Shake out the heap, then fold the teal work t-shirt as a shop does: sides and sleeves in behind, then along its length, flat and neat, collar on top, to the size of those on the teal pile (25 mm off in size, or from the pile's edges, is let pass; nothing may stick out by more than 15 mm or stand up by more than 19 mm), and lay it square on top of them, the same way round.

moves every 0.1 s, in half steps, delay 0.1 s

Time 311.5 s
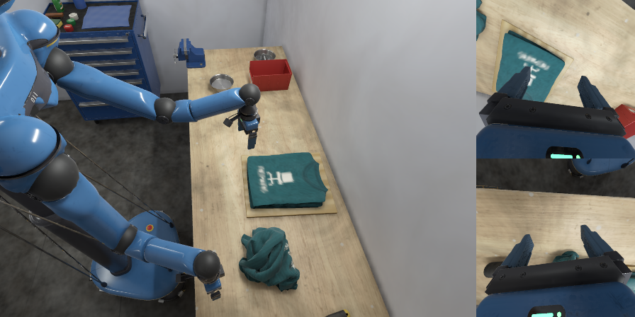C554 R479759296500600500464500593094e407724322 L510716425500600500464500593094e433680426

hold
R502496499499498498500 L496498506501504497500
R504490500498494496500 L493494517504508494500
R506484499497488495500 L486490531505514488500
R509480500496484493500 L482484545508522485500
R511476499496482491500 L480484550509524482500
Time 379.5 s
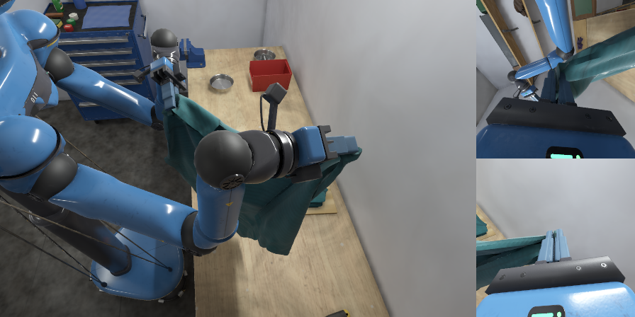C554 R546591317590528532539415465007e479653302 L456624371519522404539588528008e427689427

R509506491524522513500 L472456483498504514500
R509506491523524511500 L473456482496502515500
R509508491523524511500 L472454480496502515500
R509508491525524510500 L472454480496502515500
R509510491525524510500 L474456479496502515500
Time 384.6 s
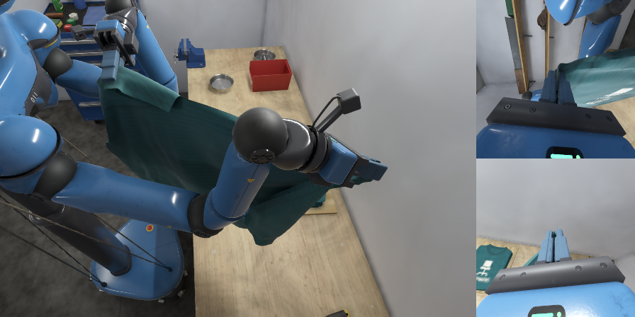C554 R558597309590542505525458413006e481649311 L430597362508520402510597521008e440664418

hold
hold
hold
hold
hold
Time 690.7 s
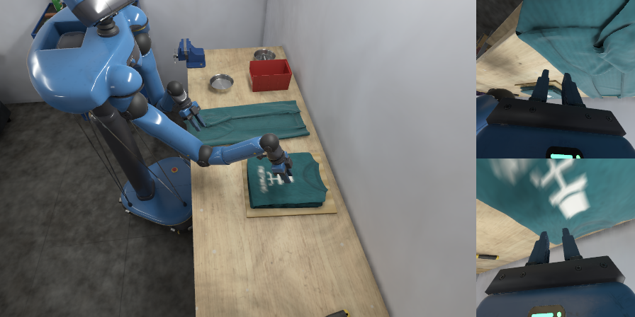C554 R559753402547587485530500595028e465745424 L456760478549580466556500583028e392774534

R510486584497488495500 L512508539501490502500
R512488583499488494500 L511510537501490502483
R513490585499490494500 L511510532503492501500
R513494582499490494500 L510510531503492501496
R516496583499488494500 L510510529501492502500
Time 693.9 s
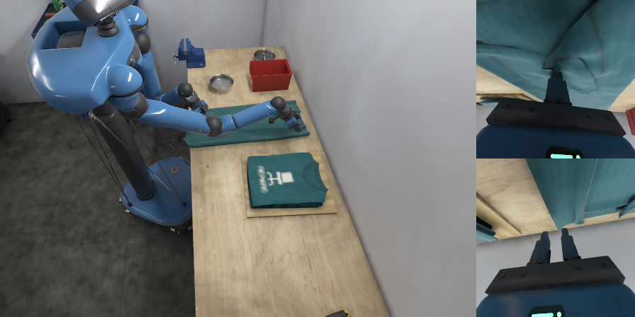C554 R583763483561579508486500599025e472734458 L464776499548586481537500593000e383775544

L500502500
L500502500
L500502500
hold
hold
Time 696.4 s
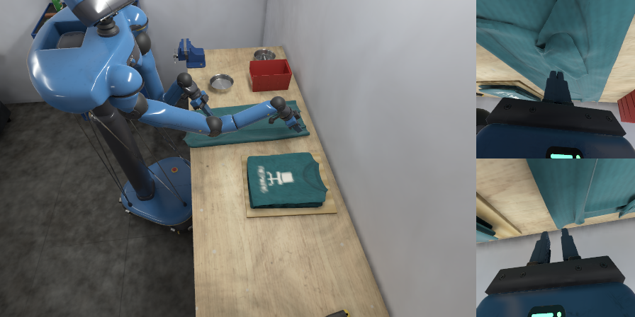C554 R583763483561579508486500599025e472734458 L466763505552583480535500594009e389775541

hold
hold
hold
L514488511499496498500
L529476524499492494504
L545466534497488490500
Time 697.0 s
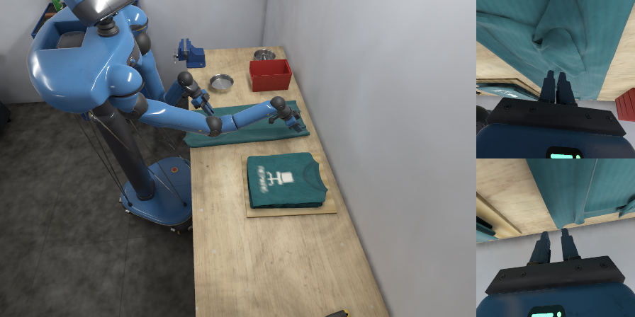C554 R583763483561579508486500599025e472734458 L469761506554582481533500595010e390774540

L558460541497484488508
L564460544498484487500
L567468545498484487500
L568480545497484490500
L569490542498486492500
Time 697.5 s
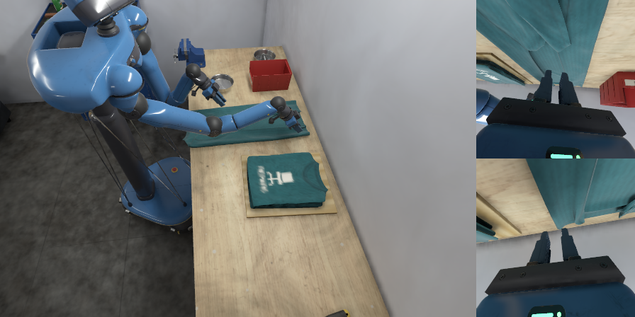C554 R583763483561579508486500599025e472734458 L485752518564576488519500598018e401773538

L570496539499488494500
L571500541501490497503
L573500540501490497500
L575500539501488497504
L577498538499488498500
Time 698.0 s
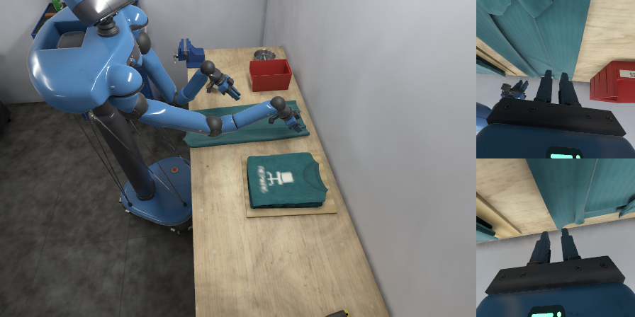C554 R583763484561579508486500599025e472734458 L508752530568573495507500600022e415769540

L577498538499490498500
L577500536501490497500
L578500533501490497500
L577500529501490497500
L577500525501490497503
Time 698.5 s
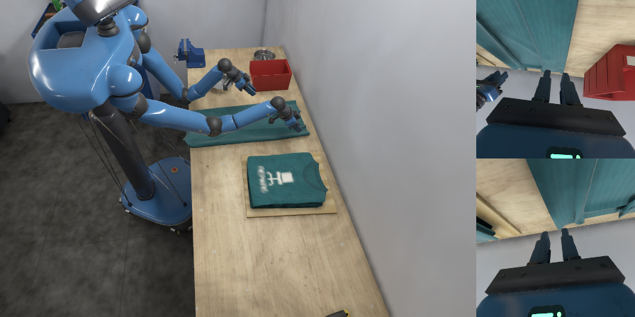C554 R583763484561579508486500599025e472734458 L527752540569572501498500600022e426764542

L577502520500492500500
L578506518498494501500
L577512516500494500500
L578516513501494502500
L578520513501494502500
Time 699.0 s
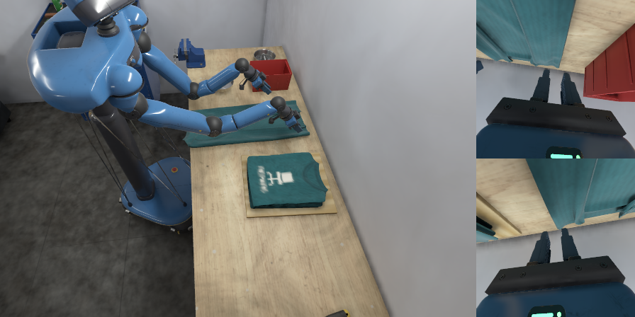C554 R583763484561579508486500599025e472734458 L549754545568573506491500600025e440755543

L576524514500496500500
L578526513498496501500
L575526512498496501500
L560522509500496500500
L542518504
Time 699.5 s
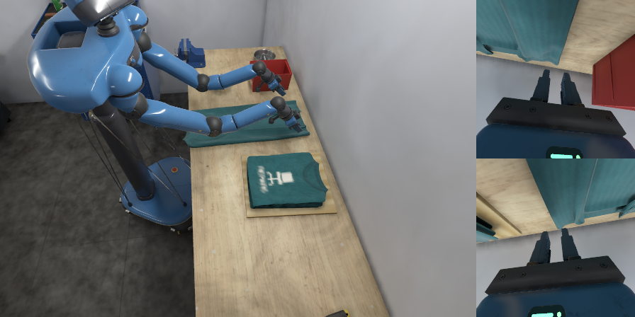C554 R583763484561579508486500599025e472734458 L570760550567574509487500599025e453741544

L521508498500498500500
L505502497
hold
hold
R507502501501500497500 L507502501499502498500
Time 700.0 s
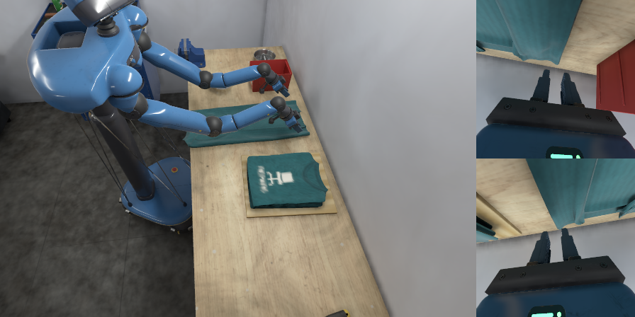C554 R583763483561579508486500599025e472734458 L574762550566574510485500599025e457736544

R515504504505500496500 L515508504496502497500
R523508506507500492500 L522512505496500495500
R529512508508500489503 L529516504495500494503
R528514507508500489500 L529520504495500494500
R525516506508500489500 L527520505495500494500
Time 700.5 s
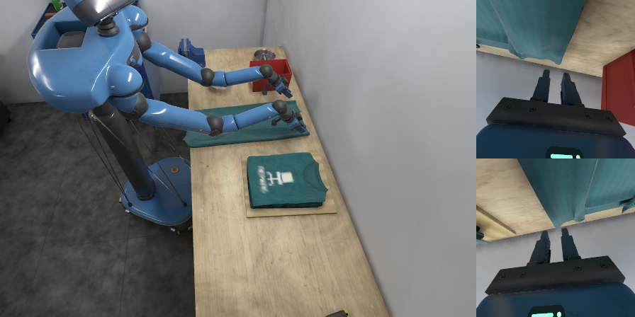C554 R589766485566574512486496599025e473733458 L580765551569572507486504599026e459733546

R523520506508500489500 L522524505495500494500
R521524506507500492500 L520524504496500495500
R515526504 L516528501
R512528501 L512528501499502498500
R504526500 L504524500
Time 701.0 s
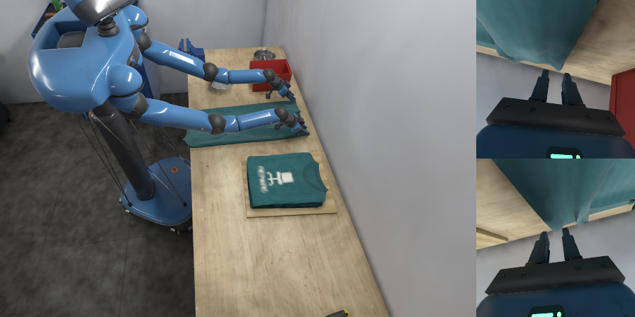C554 R595773486570569516486491599028e476729457 L586773552572569504486508599028e463725547

R500518500 L500518500
R498508501 L499508498
hold
hold
hold
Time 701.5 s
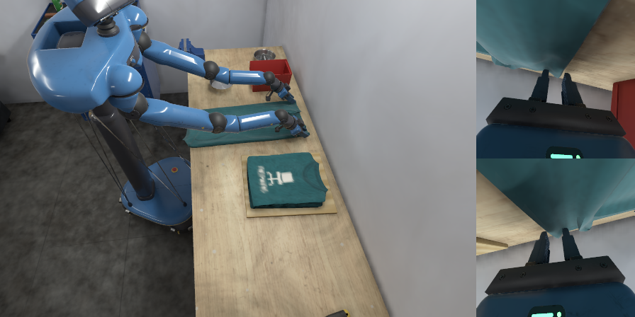C554 R595776486570569516486491599028e477727457 L586776552572569504487508599028e465723547

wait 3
R498500501
hold
hold
R500498500
hold
R500502500 L498502501
R501506497 L500508500
R500506496 L500510500
L499506498
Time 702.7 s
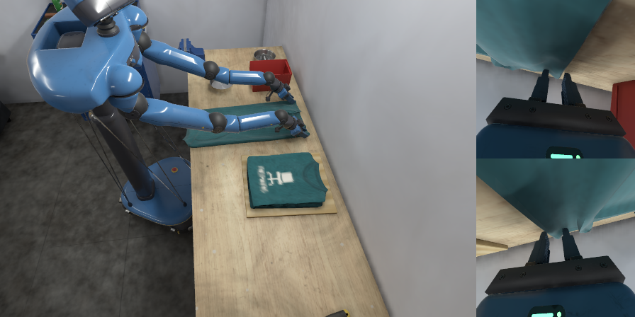C554 R595777486570569516486491599028e477727457 L586777552572569504487508599028e465722547

hold
R498502501
R498502501500500500491 L498502501500500500491
hold
L500500500
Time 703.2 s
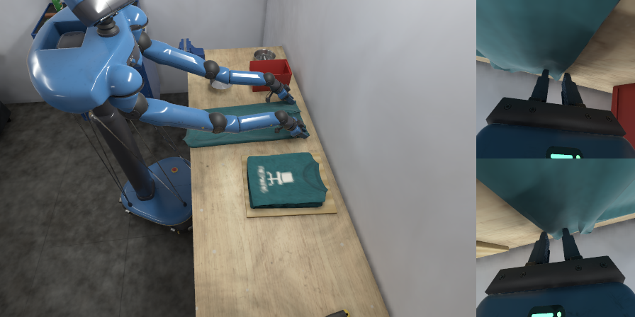C554 R595778486570569516486491599028e477727457 L586778552572569504487508599028e465722547

hold
L500500500
L500502500
R500502500
R500504500 L500502500
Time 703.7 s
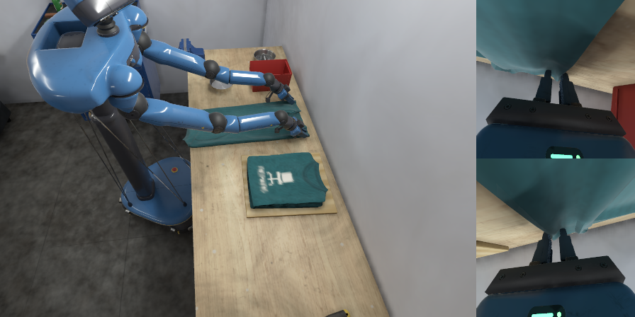C554 R595777486570569516486491599019e477727457 L586778552572569504487508599019e465721547

L500504500
hold
R500504500
L500504500
R500506500
hold
R500504500
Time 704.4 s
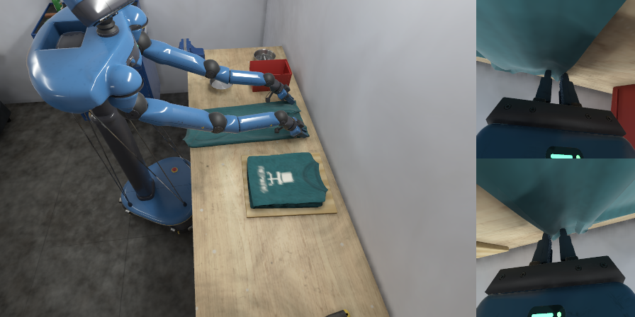C554 R595778486571569516486491599019e477727457 L586778552572569504487508599019e466721547

hold
L500506500
hold
L500504500
hold
R500506500
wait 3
R500504500
hold
L500506500
hold
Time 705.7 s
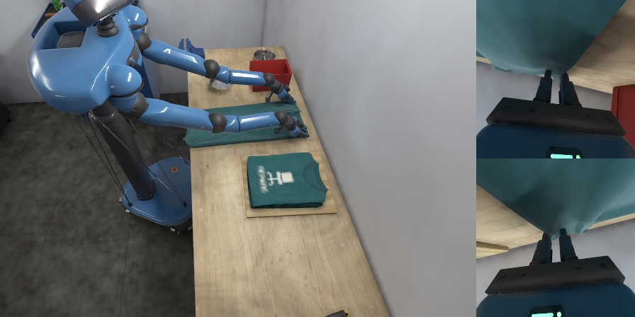C554 R595778486571569516486491599019e477727457 L586778552572569504487508599019e466721547

R500506500
L500504500
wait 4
L500506500
hold
L500504500
hold
hold
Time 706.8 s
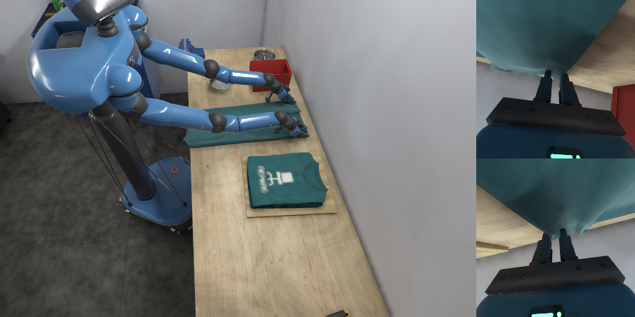C554 R595778486571569516486491599019e477727457 L586778552572569504487508599019e466721547

hold
L500506500
hold
hold
L500504500
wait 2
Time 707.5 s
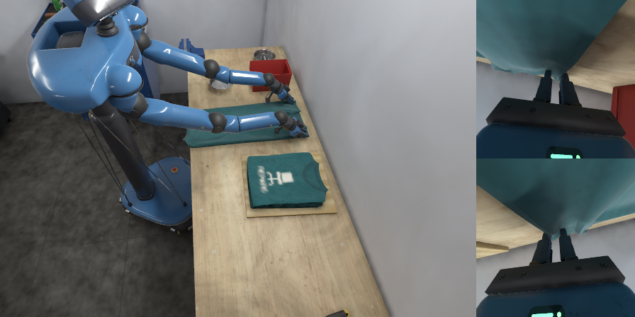C554 R595778486571569516486491599019e477727457 L586778552572569504487508599019e466721547

hold
hold
R500504500 L500506500
hold
R500506500498500501490 L500504500500500500490
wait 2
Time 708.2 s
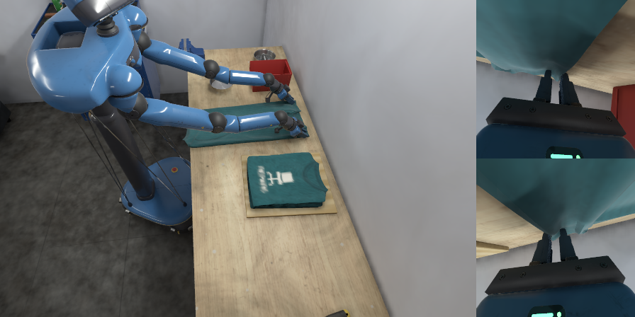C554 R595778486571569516486491599018e477727457 L586778552573569504487509599019e465721547

L500506500
hold
hold
R500506500501500502495 L500506500501500502495
R500506500501500502495
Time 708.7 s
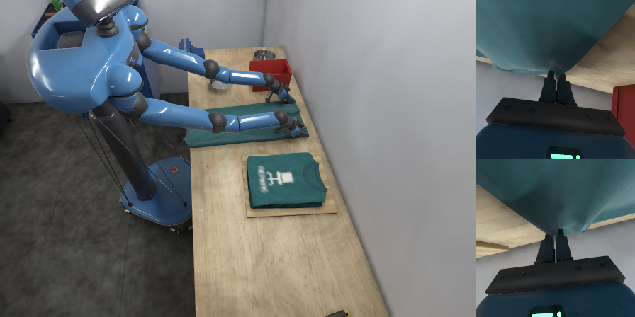C554 R595777486571569516486491599006e477727457 L586778552573568504487509599003e465721547

R501508497
hold
hold
R499508498498500501490
hold
R502506499
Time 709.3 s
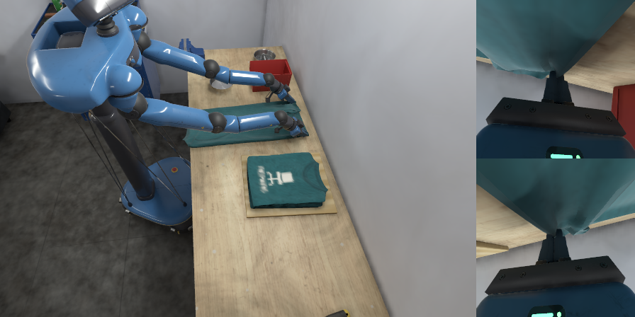C554 R595778486571569516486491599005e477727457 L586778552573569504487508599003e466721547

hold
hold
hold
hold
hold
hold
hold
hold
hold
hold
R501506497
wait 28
L498506501
hold
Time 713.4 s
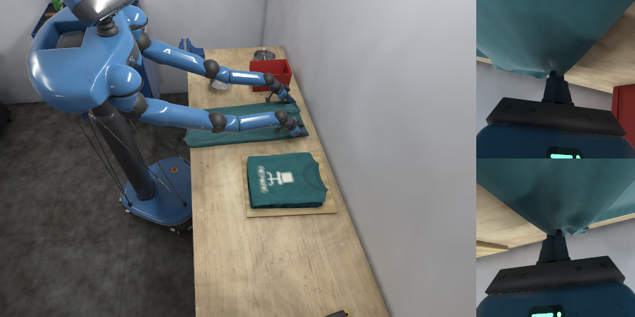C554 R595777486571569516486491599004e477727457 L586778552573569504487508599003e466721547

hold
hold
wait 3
R494496496500502500500 L494496501500498500500
R487486495500502496500 L487484500501498497500
R477472494501502493500 L477468498501498493500
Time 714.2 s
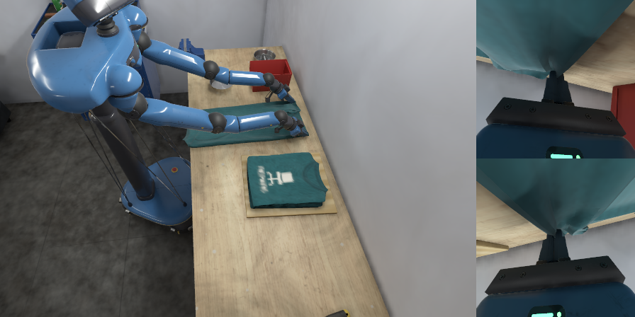C554 R595777486571569516486491599004e476729457 L585778552573569504487508599002e464724547

R470458493502502490500 L469454495500498491500
R464450495499500489500 L464450495502498490500
R464450495500500491500 L464448495505498491500
R466450494500502491500 L465450497503500492500
R468452493498502492500 L469452495503500492500
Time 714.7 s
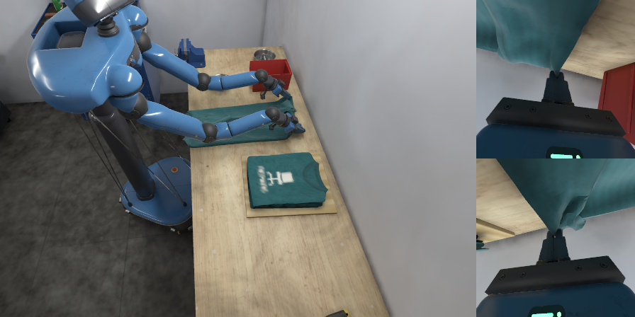C554 R586766484576563516486492599004e466744455 L577767551577563506485508599002e453742546

R469452495498500492500 L469452495503500492500
R469450495498500492500 L467450496504500494500
R466450494499500494500 L467450496504498494500
R466450494499500494500 L466452494504498494500
R466454494499502494500 L468452493504500494500
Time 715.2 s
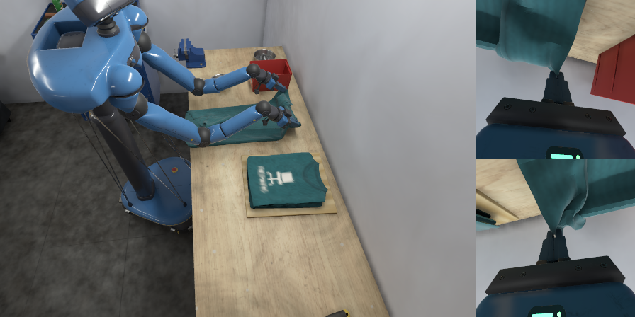C554 R577753483581557515486494599004e459750454 L568753550581557508486506599002e446749544

R466452494499502494500 L468452493504500494500
R467452496499500494500 L467452496504500494500
R469452495498500492500 L467454496502500495500
R466454494498500492500 L466452494502500495500
R465454492499500494500 L465452492504500494500
